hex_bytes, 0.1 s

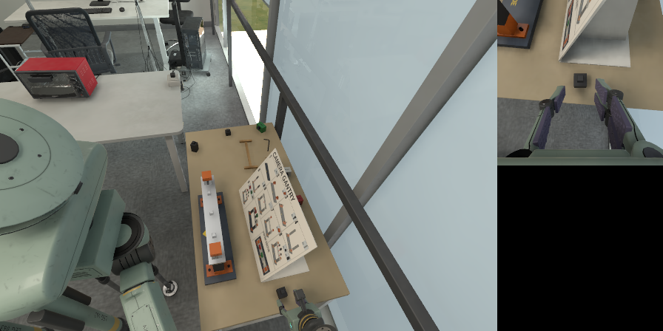R 164 863 161, -16 83 53, 96 0 30, 51. Base. Camera 939, 3 76 65, 100 -4 0

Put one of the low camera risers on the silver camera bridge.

80080287B800800800931800800800
